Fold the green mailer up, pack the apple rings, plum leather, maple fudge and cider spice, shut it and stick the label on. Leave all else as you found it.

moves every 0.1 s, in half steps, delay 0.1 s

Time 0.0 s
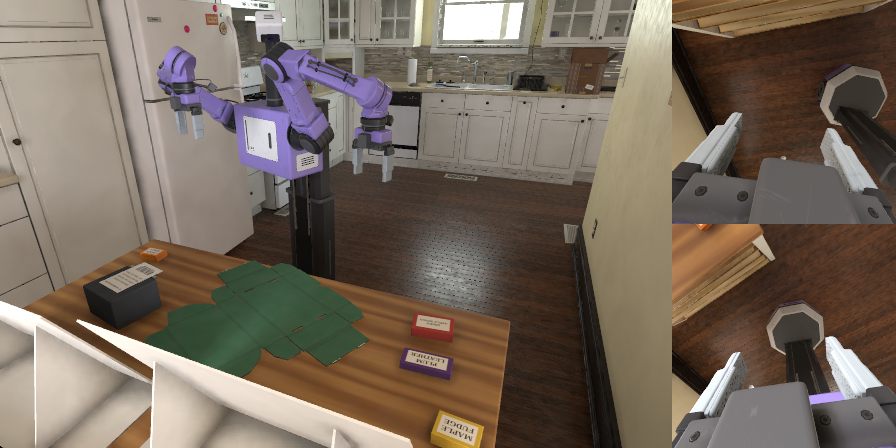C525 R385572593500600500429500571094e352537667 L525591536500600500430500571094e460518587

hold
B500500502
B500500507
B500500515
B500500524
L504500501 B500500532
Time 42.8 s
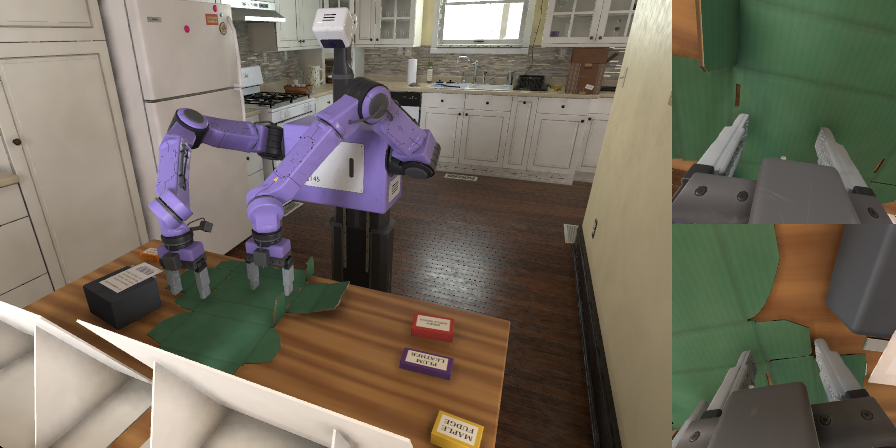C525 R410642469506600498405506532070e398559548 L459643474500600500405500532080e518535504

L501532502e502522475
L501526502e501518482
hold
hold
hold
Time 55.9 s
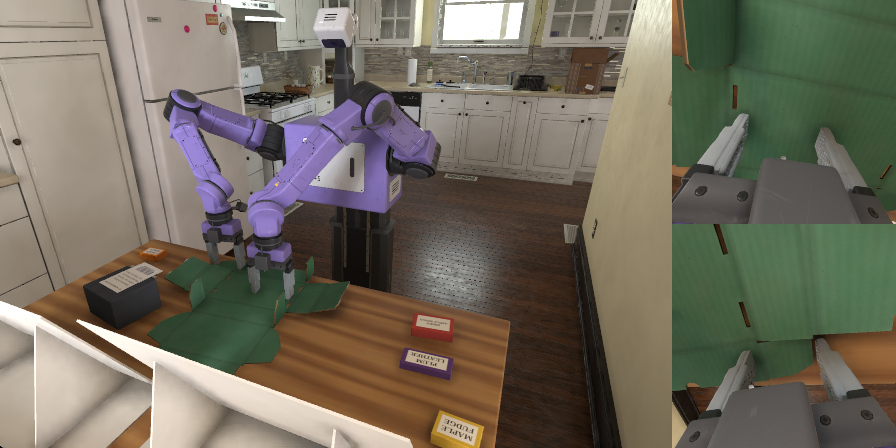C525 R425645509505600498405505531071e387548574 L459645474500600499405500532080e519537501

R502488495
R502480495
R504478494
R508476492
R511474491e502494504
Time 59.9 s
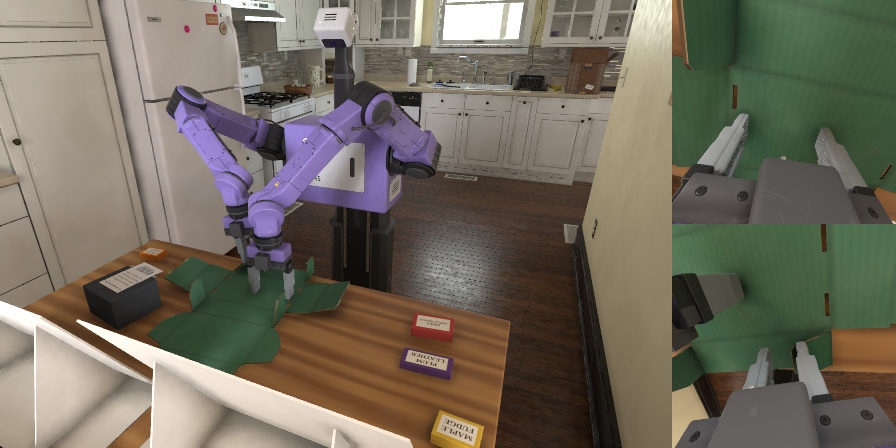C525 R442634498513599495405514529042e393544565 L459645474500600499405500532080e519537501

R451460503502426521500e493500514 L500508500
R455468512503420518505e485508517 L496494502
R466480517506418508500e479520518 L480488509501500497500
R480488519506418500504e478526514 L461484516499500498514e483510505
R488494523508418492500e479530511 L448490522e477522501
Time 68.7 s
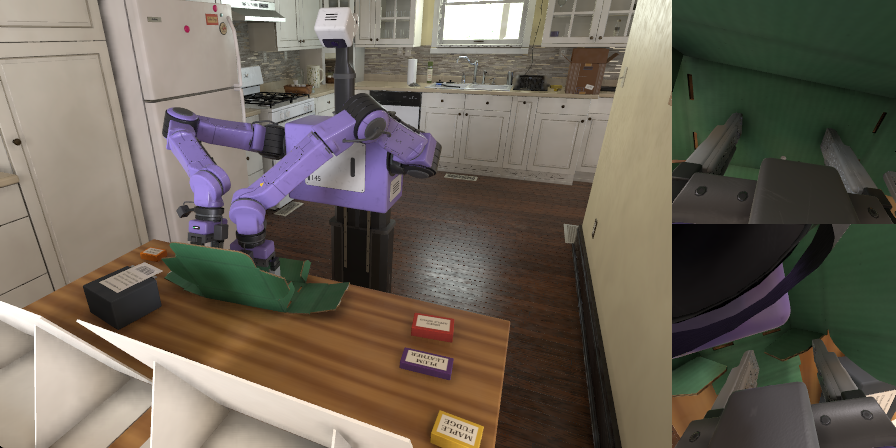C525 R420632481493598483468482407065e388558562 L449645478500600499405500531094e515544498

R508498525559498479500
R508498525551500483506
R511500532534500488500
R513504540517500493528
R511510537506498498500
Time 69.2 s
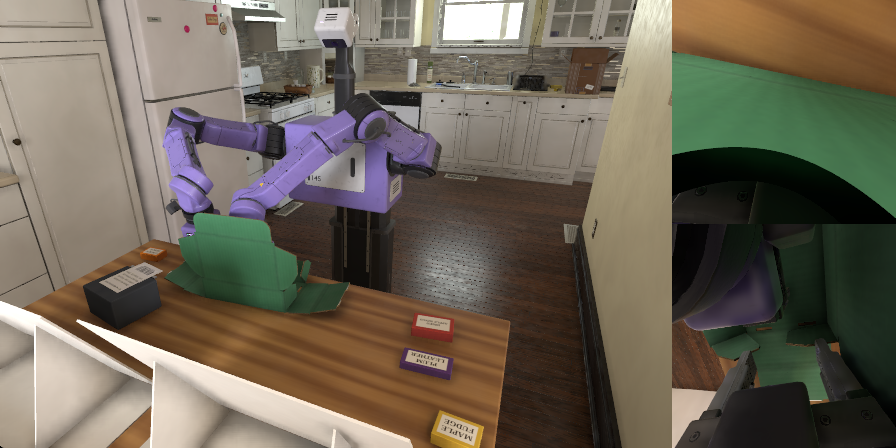C525 R422629487506598517469518407085e393557556 L449645478500600499405500531094e515544498

R506516525500498500500
hold
R500514506
hold
hold
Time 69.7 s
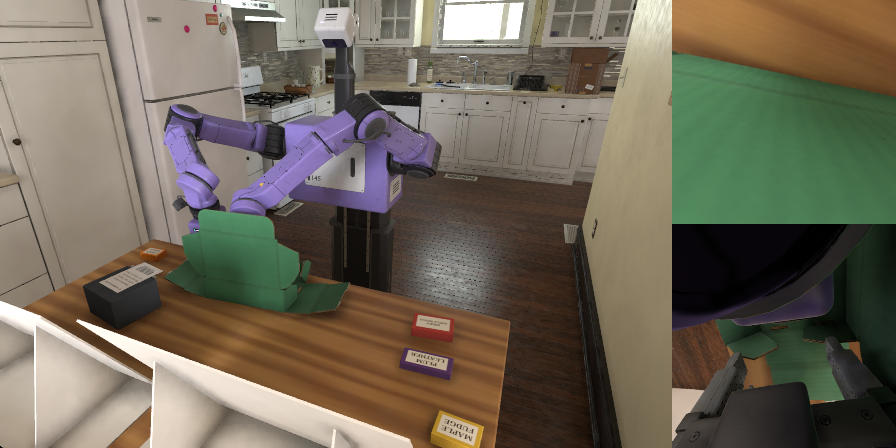C525 R424629492505599515469516406094e391556559 L449645478500600499405500531094e515544498

hold
R497518503500500500500
R498524505496500502500
R498526505494498502500
R496526502498498501500
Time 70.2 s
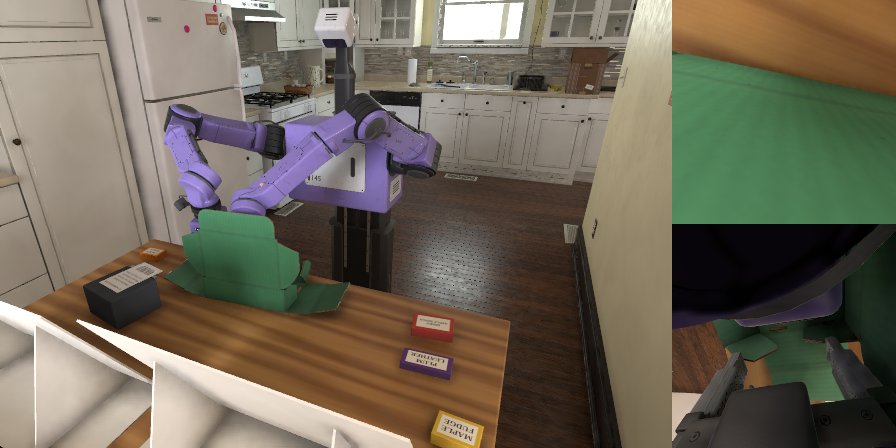C525 R424630492504599511469512406094e390556561 L449645478500600499405500531094e515544498

R493524488493500503500e493514503
R488522477489500505500
R485520469483500507500
R484522468483500507500
R487524475487500505500
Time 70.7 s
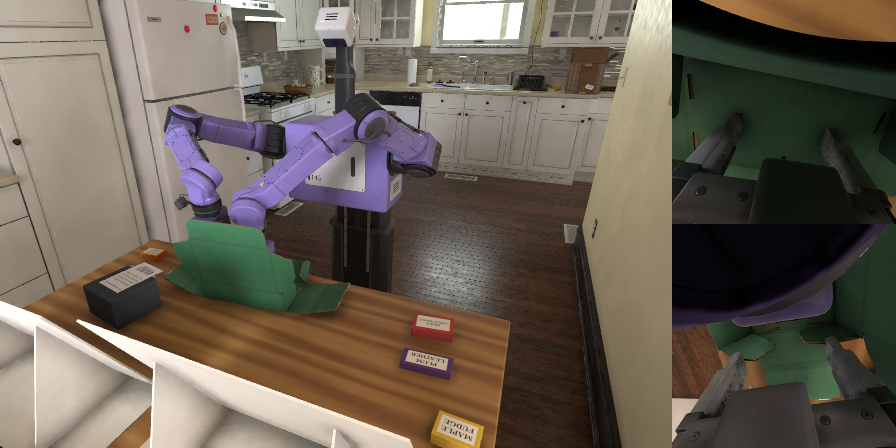C525 R423629489501600504469504405094e389557561 L449645478500600499405500531094e515544498

R492528486493500503489
hold
R494528496498500501488
R494530496
R494528496498500501489
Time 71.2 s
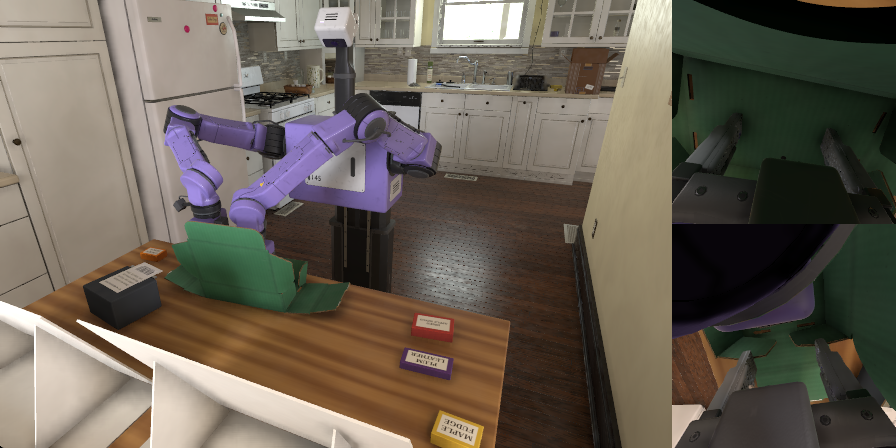C525 R422630487501600501469501405070e389557561 L449645478500600499405500531094e515544498

R494530496496500502500
R494528496496500502491
R495530498496500502500
R495528498496500502492
hold
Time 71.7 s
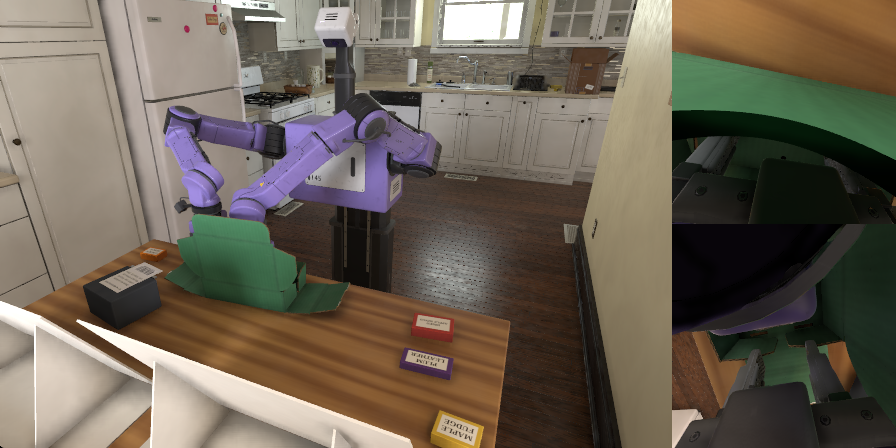C525 R422632487500600497469497405041e388558562 L449645478500600499405500531094e515544498

hold
hold
L502486499
L504442498
R496524500 L514402492497500497500
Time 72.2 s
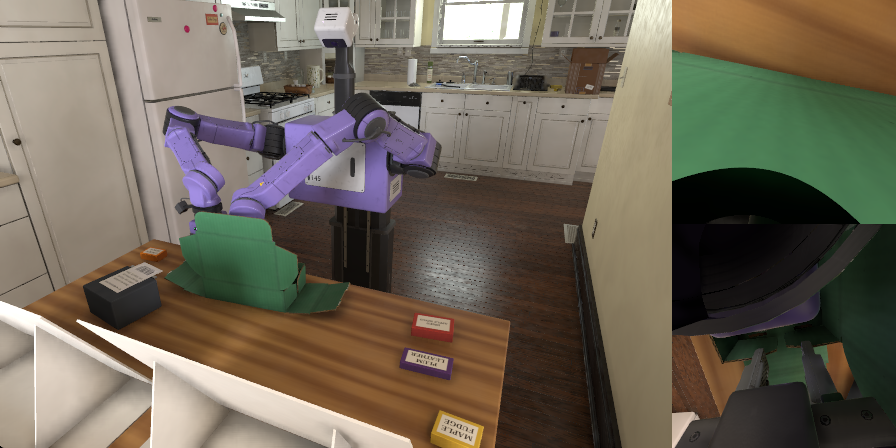C525 R422632486500600496469496405041e388558563 L449641478501600500405501531094e516542499

L532392482496500500460
L563426465493500503460e570438505
L589464449489500505460e582444498
L607492440485500506460e587450496
L612500437483500505460e584456499
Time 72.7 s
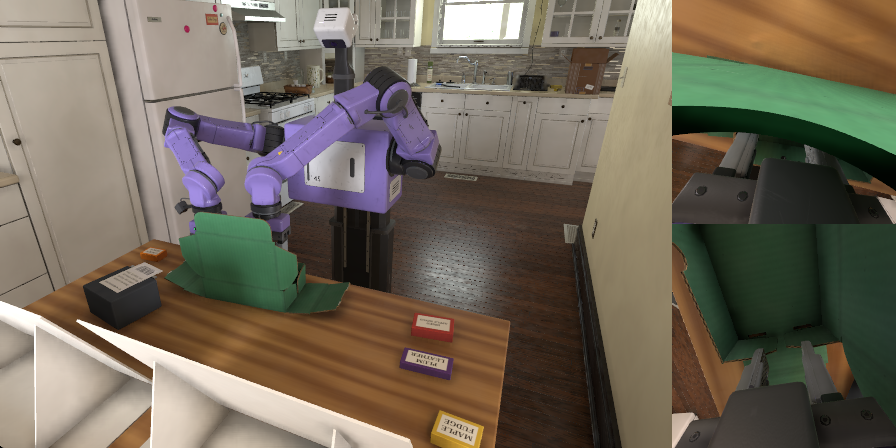C525 R422632487500600496469496405041e388558563 L465626470498600492405501531025e532528501

L612502437483500505484e582462504
L611504438485500506500
L611508440486500513500
L610512442485498517500
L609518445486498523500
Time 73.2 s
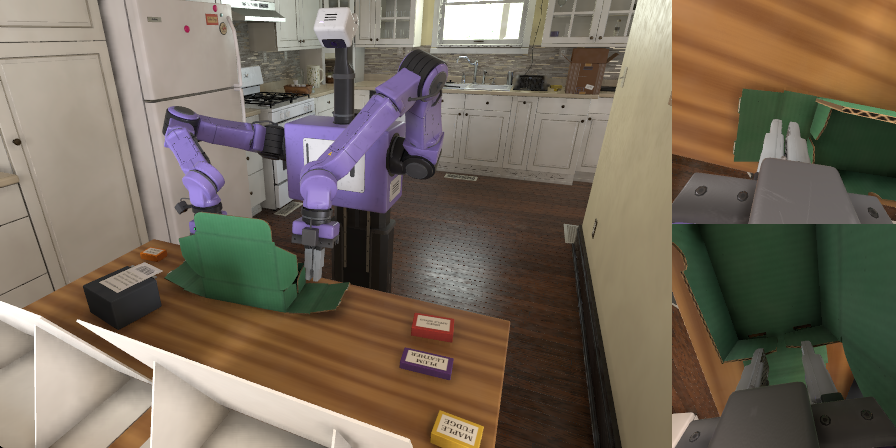C525 R422632486500600496469496405041e388558563 L491626457489597479405496531008e552520502

L602520448487498525500e598496502
L577518461492498521500
L548512475495500513500
L519508488498500505500
L503504492
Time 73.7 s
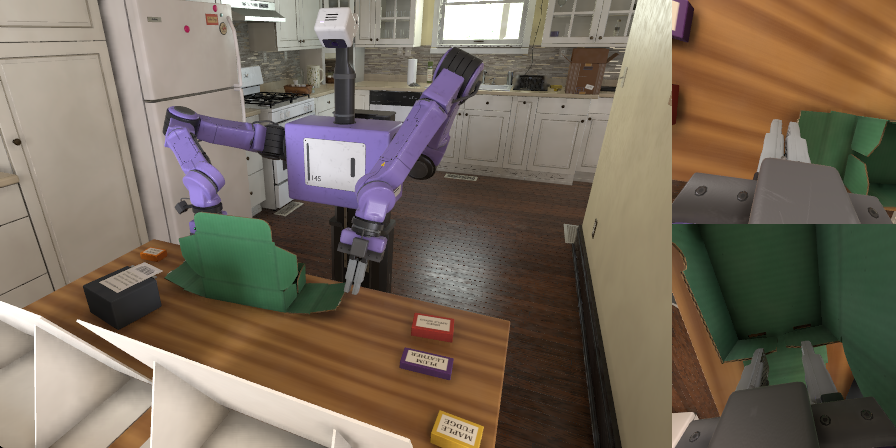C525 R422632486499600496469496405041e388558563 L507629450475593472406484531008e568520502

hold
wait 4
L497502497500500500500
hold
L497504497
hold
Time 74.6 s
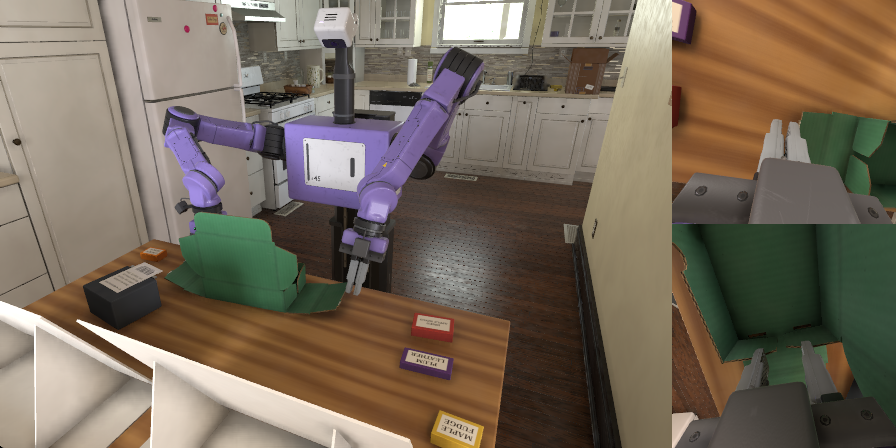C525 R422632486499600496469496405041e388558563 L507629450475593472406484531008e568520502

hold
hold
hold
Le523512488
L497502497e550528474
Le571546463
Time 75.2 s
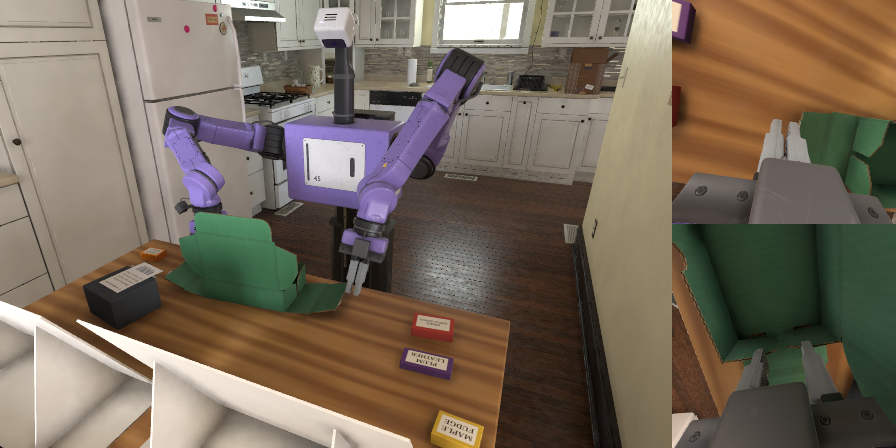C525 R422632486500600496469496405041e388558563 L507629450476593472406485531008e572522500

Le578560458
Le580572458
L496502495e576582459
Le571590463
Le564594466
